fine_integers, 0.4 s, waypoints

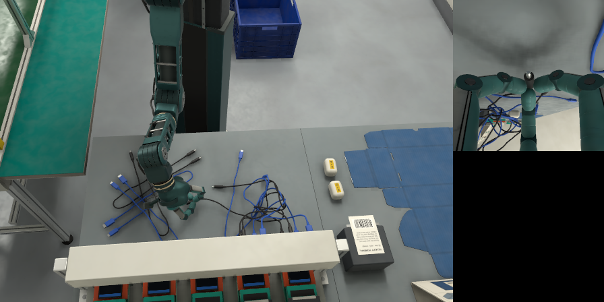R 423 217 32, -32 43 -84, -95 -18 26, 6, tips 0 -12 137, 14 8 137, -6 3 136. Base. Camera 838 427 1086, -50 -15 -85, -35 94 4
42264,21673,3171,-21799,19269,8266,631,0,-1180,13668,1374,793,13697,-580,335,13596,0,0,0

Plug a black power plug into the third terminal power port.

42960,20788,2197,-21822,19284,8263,0,0,-500,13163,477,295,13039,-129,84,13245,-1,1,2
